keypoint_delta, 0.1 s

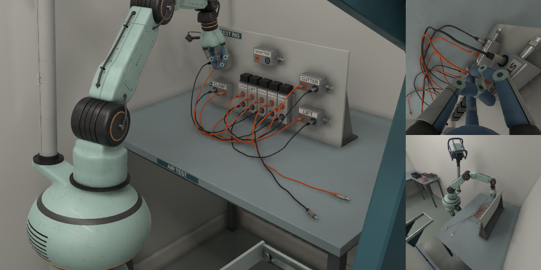R 29 577 1815, 13 99 11, 76 -17 63, 15, tips 0 28 100, 8 -3 142, -10 -1 142. Base. Camera 778, -2 43 90, 100 4 0

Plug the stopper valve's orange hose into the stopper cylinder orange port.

R494497497526494520503497501t500500500i488504495m512500494
